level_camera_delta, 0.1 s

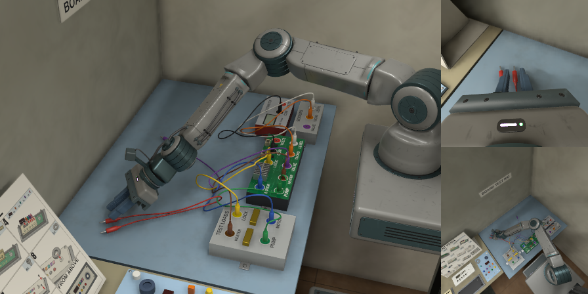R -253 970 1070, -74 64 -22, -28 0 96, 22. Base. Camera 1008, 1 58 81, 100 -1 0

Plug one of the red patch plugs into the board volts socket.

R500512499500499500500 B500500500
